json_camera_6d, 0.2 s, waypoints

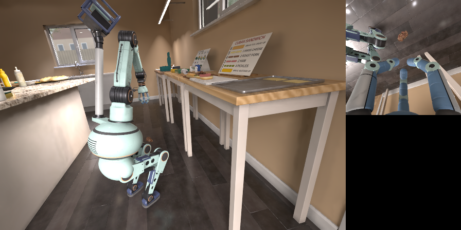R -260 -118 1419, 9 94 33, 72 -29 63, 21, tips 0 -19 146, 15 9 146, -16 10 146. Base. Camera 1028, -9 -94 -32
{"arm": {"position": [-0.260, -0.118, 1.419], "rotation": [-0.684, -0.178, 0.707, 0.723, -0.289, 0.627], "gripper": 0.021, "thumb": [0.000, -0.019, 0.146], "index": [0.015, 0.009, 0.146], "middle": [-0.016, 0.010, 0.146]}, "base": [0.000, 0.000, 0.000]}

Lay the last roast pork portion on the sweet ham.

{"arm": {"position": [-0.285, -0.143, 1.413], "rotation": [-0.732, -0.163, 0.662, 0.676, -0.294, 0.675], "gripper": 0.026, "thumb": [0.000, -0.021, 0.146], "index": [0.018, 0.011, 0.146], "middle": [-0.018, 0.011, 0.146]}, "base": [-0.001, 0.000, 0.000]}
